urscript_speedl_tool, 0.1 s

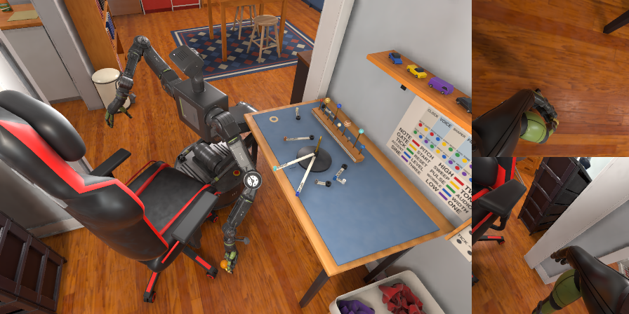R -661 937 1131, 0 100 0, -74 0 -67, 96, tips 15 -12 123, 21 106 124, 4 106 125, -13 107 122, -28 104 102. L -40 1410 478, -27 48 -83, -37 -85 -38, 2, tips 15 -40 123, 23 -58 125, 5 -57 124, -10 -43 56, -22 -42 51. Base. Camera 1604, 0 74 67, 100 1 0

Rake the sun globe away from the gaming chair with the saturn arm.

speedl(in_tool([0.000, 0.000, 0.000, 0.00, 0.00, 0.00]), a=5) # right
rq_move(0) # right
set_thumb([0.000, 0.000, 0.000]) # right
set_index([0.000, 0.000, 0.000]) # right
set_middle([0.000, 0.000, 0.000]) # right
set_ring([0.000, 0.000, 0.000]) # right
set_little([0.000, 0.000, 0.000]) # right
speedl(in_tool([0.000, -0.011, -0.007, 0.00, -0.03, 0.09]), a=5) # left
rq_move(255) # left
set_thumb([0.000, 0.000, 0.000]) # left
set_index([0.000, 0.000, 0.000]) # left
set_middle([0.000, 0.000, 0.000]) # left
set_ring([0.000, 0.000, 0.000]) # left
set_little([0.000, 0.000, 0.000]) # left
set_base([0.000, 0.000, 0.00])
